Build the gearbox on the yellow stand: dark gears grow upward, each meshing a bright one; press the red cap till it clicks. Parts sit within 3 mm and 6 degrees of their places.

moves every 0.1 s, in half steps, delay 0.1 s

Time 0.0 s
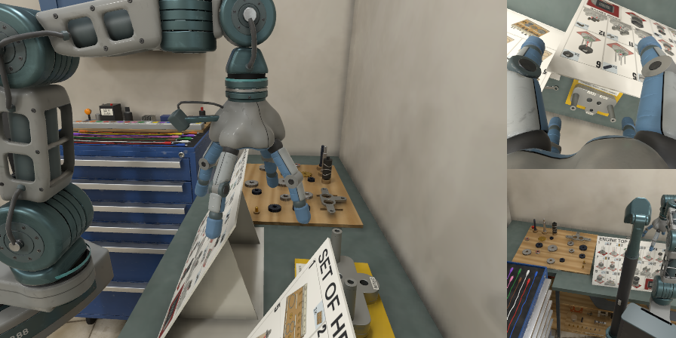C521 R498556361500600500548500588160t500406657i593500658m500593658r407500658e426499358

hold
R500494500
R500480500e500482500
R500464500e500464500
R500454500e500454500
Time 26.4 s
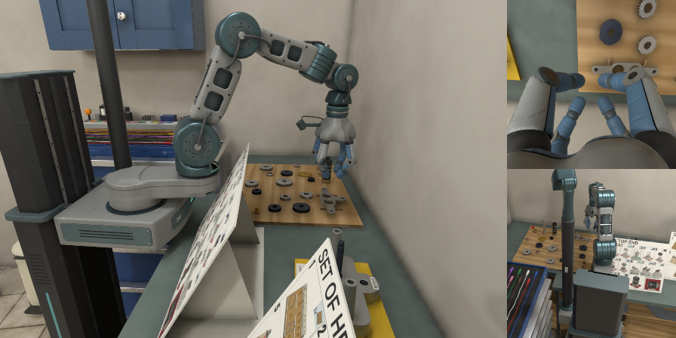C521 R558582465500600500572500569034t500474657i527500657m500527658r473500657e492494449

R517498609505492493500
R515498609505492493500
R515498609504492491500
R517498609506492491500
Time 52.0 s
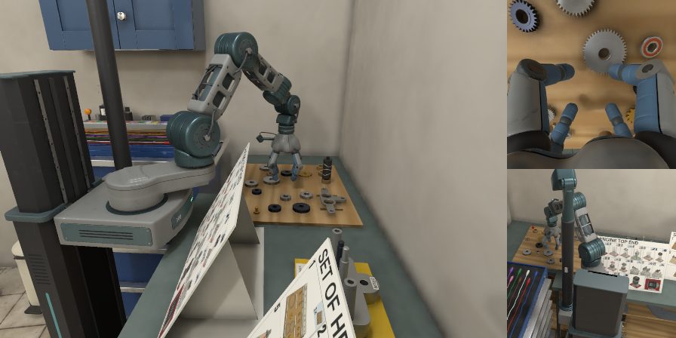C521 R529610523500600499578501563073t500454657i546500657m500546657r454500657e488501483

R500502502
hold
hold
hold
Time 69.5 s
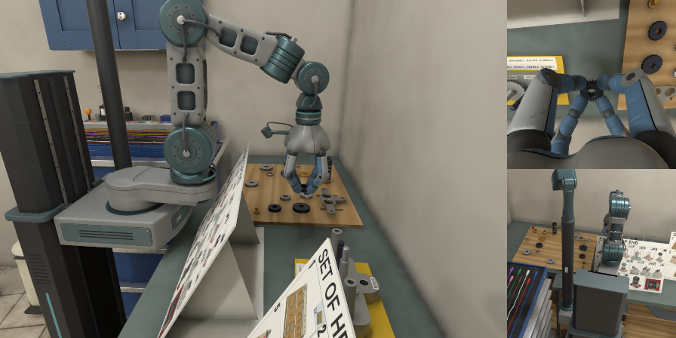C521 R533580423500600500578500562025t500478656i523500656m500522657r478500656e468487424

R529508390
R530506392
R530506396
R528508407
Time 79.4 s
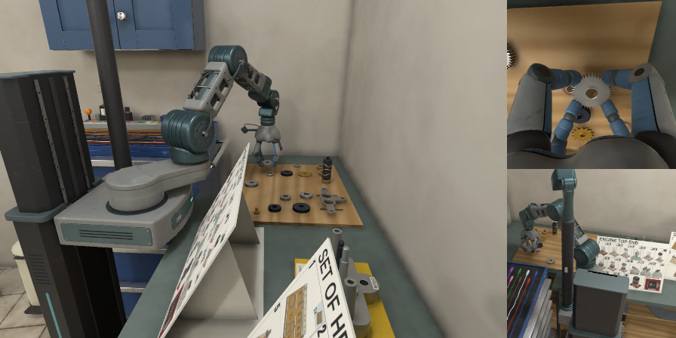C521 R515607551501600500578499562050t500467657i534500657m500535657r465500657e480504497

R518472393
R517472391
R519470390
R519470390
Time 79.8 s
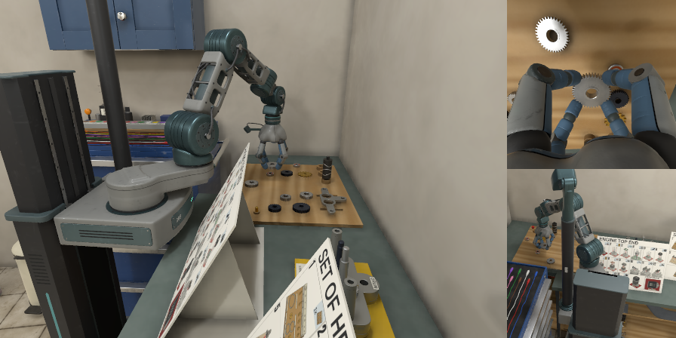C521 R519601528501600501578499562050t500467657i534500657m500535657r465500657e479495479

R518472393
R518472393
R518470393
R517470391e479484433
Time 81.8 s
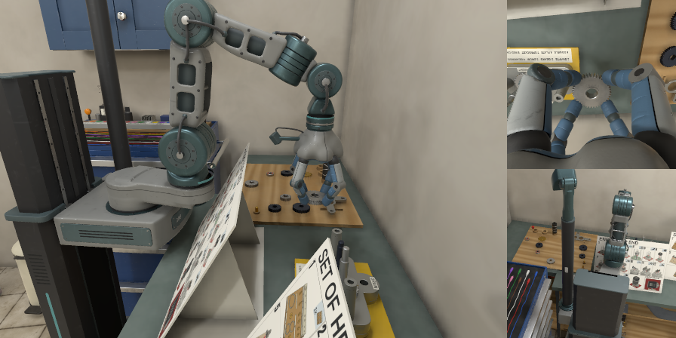C521 R537580410500600500578500562050t500467657i534500657m500535657r465500657e472487419

R519494388
R517494391
R516496395
R515498409
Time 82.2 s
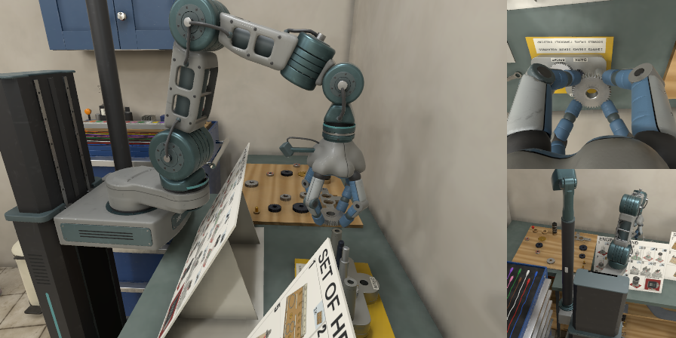C521 R541579386500600500578500562050t500467657i534500657m500535657r465500657e478490408

R512502428
R509506453
R505508475
R502504489
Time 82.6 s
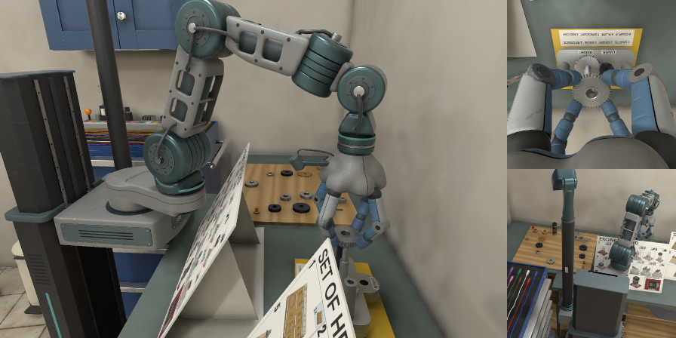C521 R543580373500600500578500562050t500467657i534500657m500535657r465500657e481492402

hold
R500498500
hold
hold
R500504502m501479491
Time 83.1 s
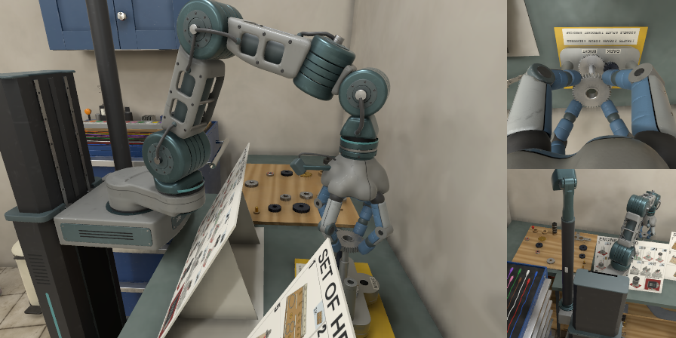C521 R543580372500600500578500562050t500467657i534500657m500535657r465500657e481492402

R498510502
R498518500
R498524500
R500536500
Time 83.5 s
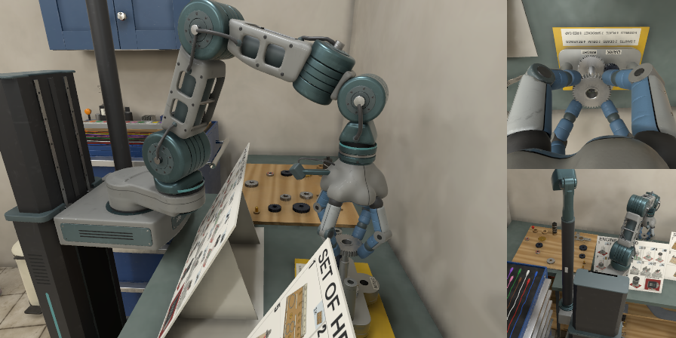C521 R543584372500600500578500562049t500466657i534500657m500535657r465500657e482493401

R500548500
R500560500m501479492r521500492
R500564500
R500556500
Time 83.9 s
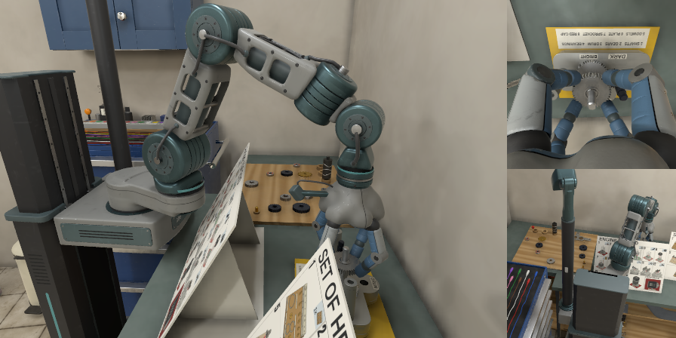C521 R543597372500600500578500562049t500466657i534500657m500535657r465500657e487495399

R500544500m501479491
R498528500m501479491
R498514500m501479492
R500504500m501479492
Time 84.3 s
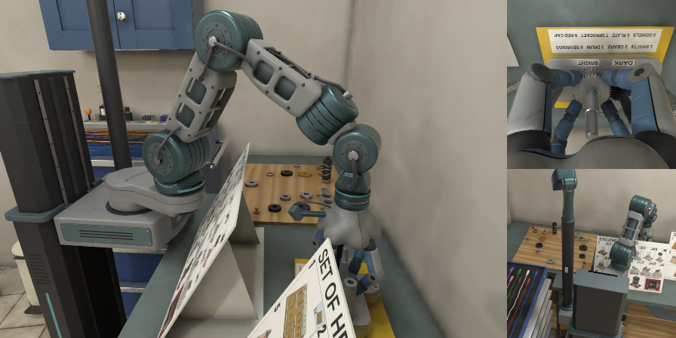C521 R543604372500600500578500562049t500466657i534500657m500535657r465500657e490497398

R500500500m501479492
Rm501479492
Rm501479492
Rt500509497i485500495m501484494r516500494
Rt500503499i495500498m500494498r505500498
R500496500t500499500i501500500m500501500r499500500
R500488500t500497500i503500500m500503500r497500500
R500476502t500497500i503500500m500503500r497500500
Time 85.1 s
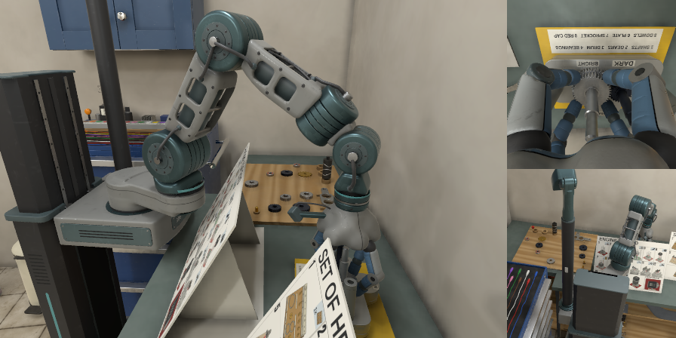C521 R543603372500600500578500562054t500464657i536500657m500537657r463500657e489497398

R500456508
R502442518t500497500i502500500r498500500
R504440540i502500500m500501500
R505448564r499500500
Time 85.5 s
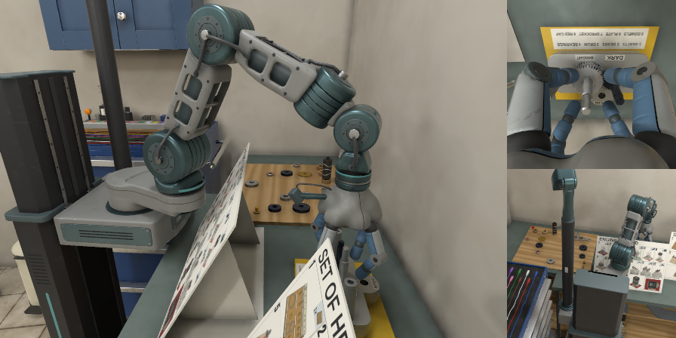C521 R544592376501600500578500562059t500461657i539500657m500539657r461500657e485493402

R507468586
R507488598r499500500
R506500605
R505504607
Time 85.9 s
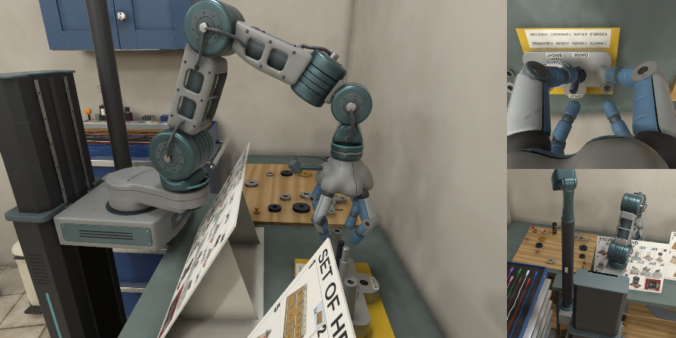C521 R545588396501600500578500562060t500461657i539500657m500539657r460500657e482491413

R501510608
R497520607
R494526603
R488528602
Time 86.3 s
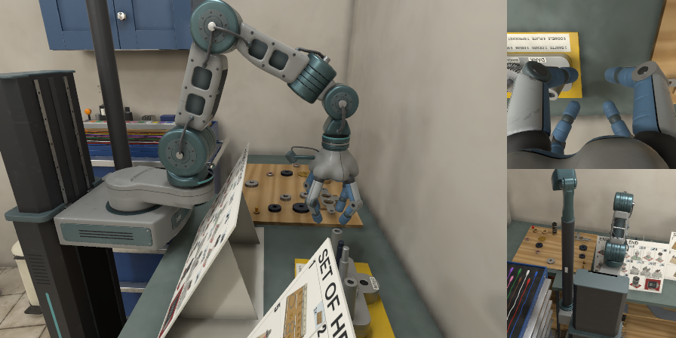C521 R545592419500600499578500562060t500461657i540500657m500539657r460500657e483490423

R481528602
R475526601
R468526598
R460528596
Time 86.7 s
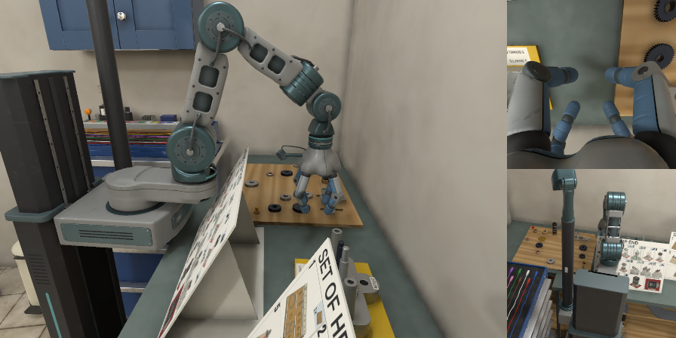C521 R540598441500600500578500562060t500461657i540500657m500539657r460500657e482489433

R451528591
R444528587
R436528580
R433526572
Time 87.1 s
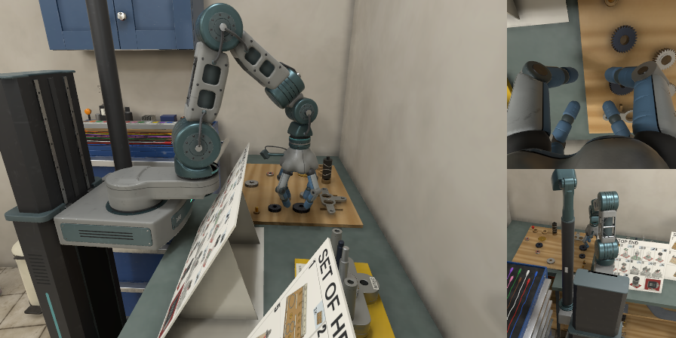C521 R528604460501600500578500562060t500461657i540500657m500539657r460500657e479489442

R438524559
R448524545
R465522527
R480516514
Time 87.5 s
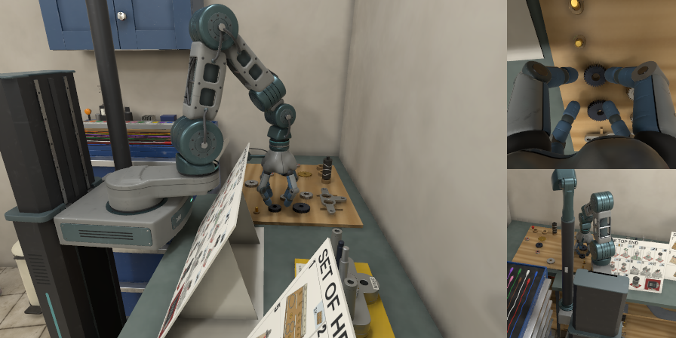C521 R517609470501600500578500562060t500461657i540500657m500539657r460500657e476488448

R493508505
hold
hold
R500514500t500504500i496500500m500496500r505500500
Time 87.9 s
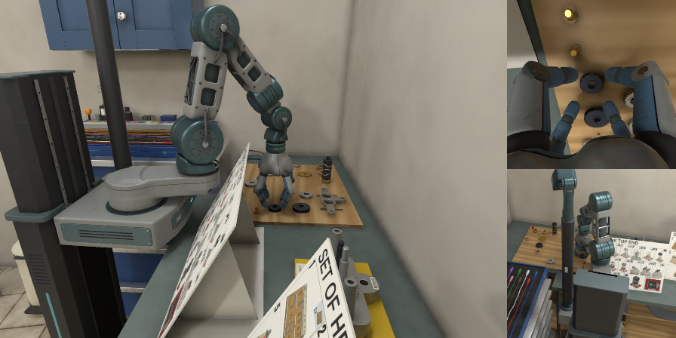C521 R516610471500600500578500562060t500461657i540500657m500539657r460500657e477488449

R500528500
R500532500i496500500m500496500
R500524500i497500500m500497500r503500500
R498512498t500506498i490500497m500490497r510500497
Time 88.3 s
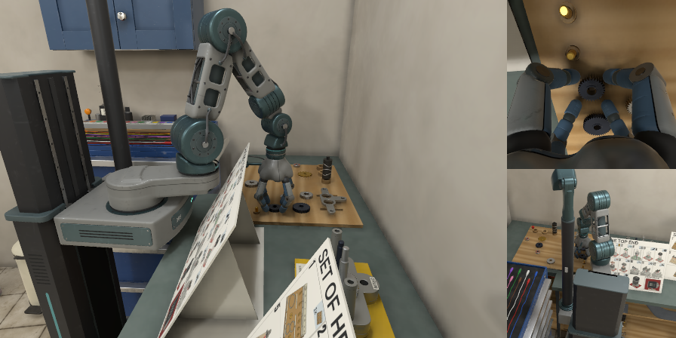C521 R516616471500600500578500562052t500464657i535500657m500535657r465500657e482490452

Rt500502500i496500499m500496499r504500499
R500500500t500507498i489500496m500489496r511500496
Rt500498502i504500502m500504502r495500502
Rt500502501i500500502m500500502r501500502
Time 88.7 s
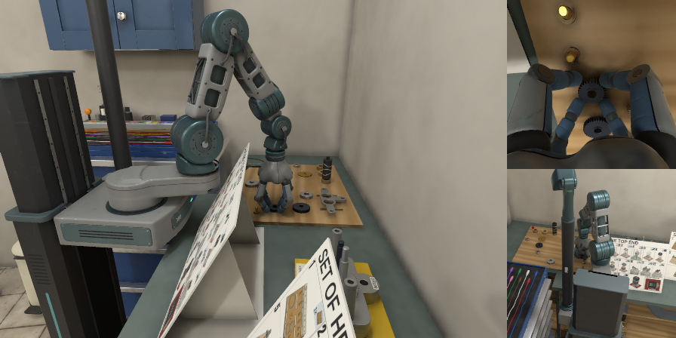C521 R516617471500600500578500562039t500470656i528500655m500528655r472500655e482490452

R500500500t500501501i506500502m500506502r495500502
R500502500t500504501i503500501m500503501
Rt500504500
Rt500504500
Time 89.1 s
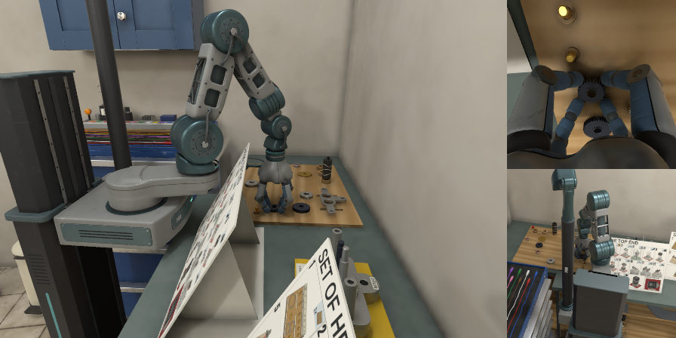C521 R516616471500600500578500562042t500471658i533500657m500533657r468500657e482490452

Rt500505500
Rt500505500
Rt500505500
Rt500505500
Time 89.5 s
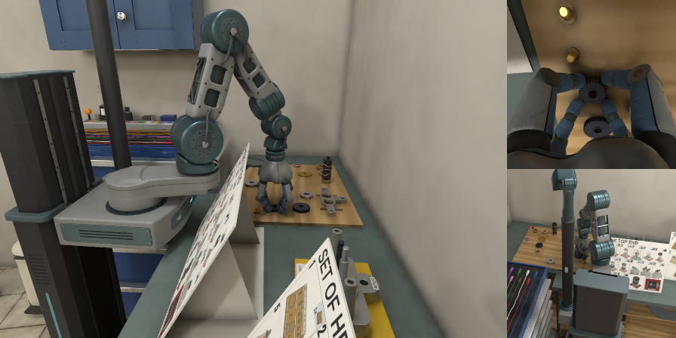C521 R516616471500600500578500562038t500476657i533500657m500533657r467500657e482490452

Rt500505500
Rt500503499i495500499m500495499r505500499
R504492501t500507496i487500495m500486495r513500495
R507478496t500511493i480500492m500478491r520500492
R522464486t500512493i482500492r517500492
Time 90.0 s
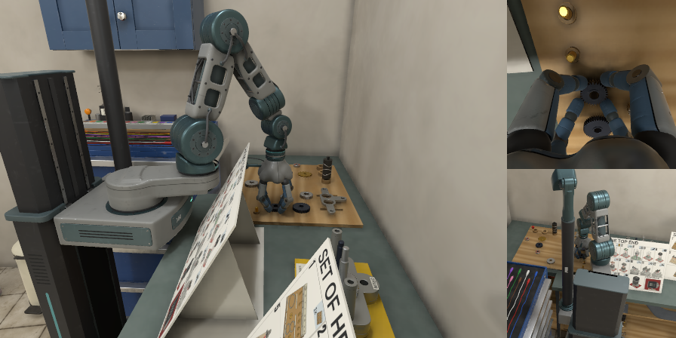C521 R517615471500600500578500562033t500479657i527500655m500532657r473500655e481490451

R539458472i486500494m500479491r514500494
R558460452t500511495
R568464433
R566466420
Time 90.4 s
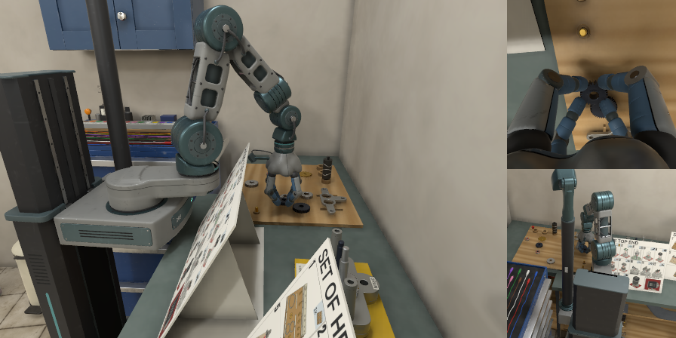C521 R526607463500600500578500562032t500480656i526500655m500531657r474500655e480489443

R560466411
R547466405
R535466399
R524464395
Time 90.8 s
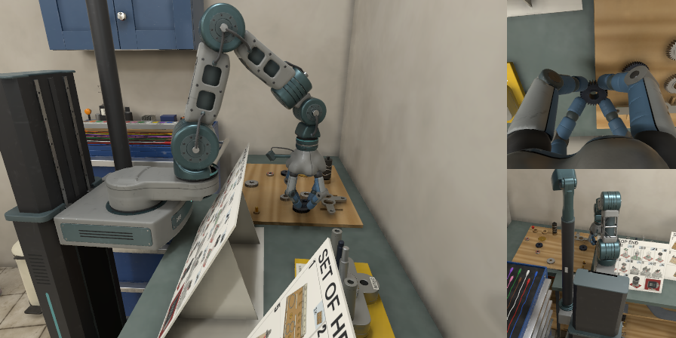C521 R537600444500600500578500562032t500480656i526500655m500531657r474500655e482489433

R518464395
R512466394
R507466393
R503466393
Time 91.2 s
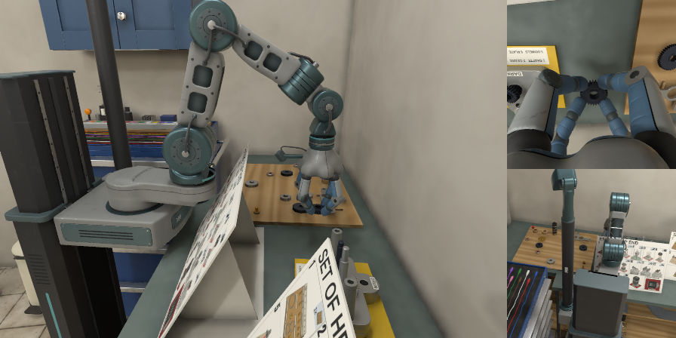C521 R541592421500600500578500562032t500480656i526500655m500531657r474500655e479489422

R505468393
R507472393
R510476396
R513484410
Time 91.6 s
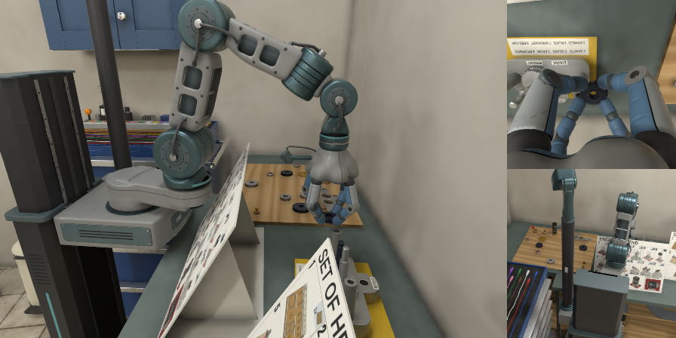C521 R542586398500600500578500562032t500480656i526500655m500531657r474500655e479490412

R514490428
R511500453
R507506472
R504504489t500510495m500478490
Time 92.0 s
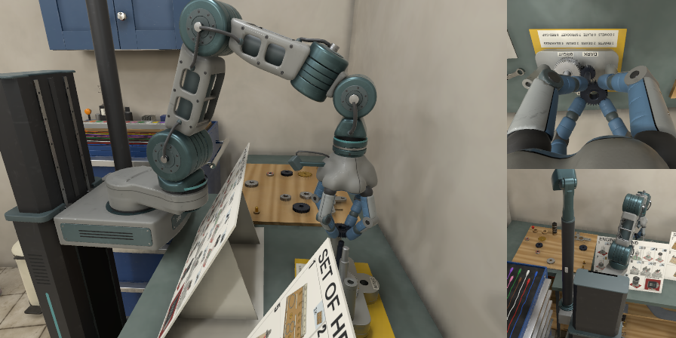C521 R544584384500600500578500562032t500480656i526500655m500531657r474500655e482491407

R502500498
hold
hold
hold
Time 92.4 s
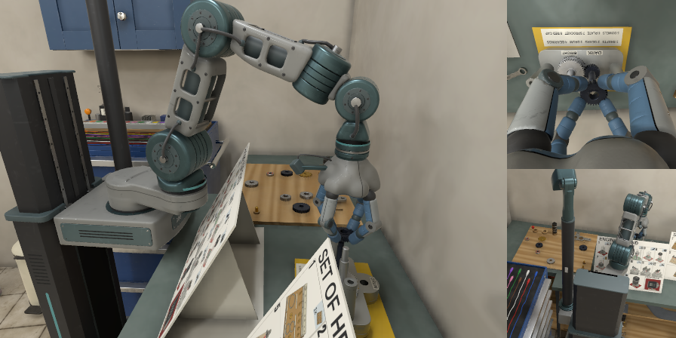C521 R544585383500600500578500562032t500479656i526500655m500531657r474500655e482491407

hold
R498506498
R495512497
R495518497
R498524498
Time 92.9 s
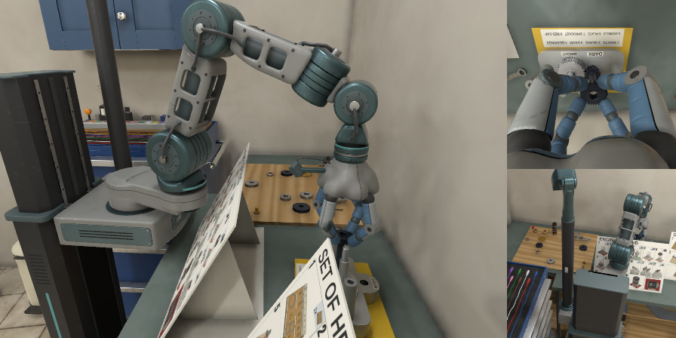C521 R544587383500600500578500562032t500479656i526500655m500531657r474500655e482492406

R500538500
R500548500
R498548500
R498540500
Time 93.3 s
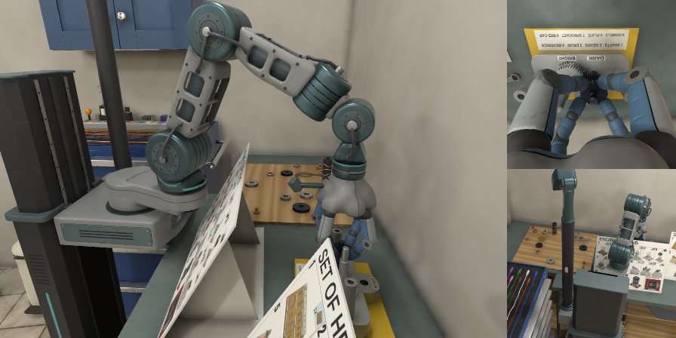C521 R544596383500600500578500562032t500479656i526500655m500531657r474500655e486493405

R500528500
R500516500
R500506500
hold
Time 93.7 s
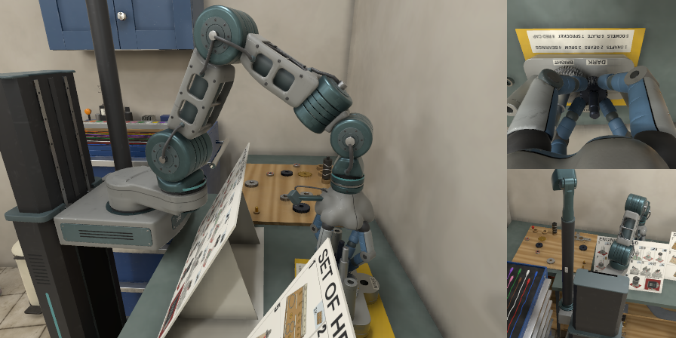C521 R544601383500600500578500562032t500479656i526500655m500531657r474500655e488494404

hold
Rt500505498i493500497m500489495r507500497
R500496500t500501500i499500500m500501500r499500500
R500488500t500498500i502500500m500502500r498500500
R500474502t500496500i504500500m500504500r496500500
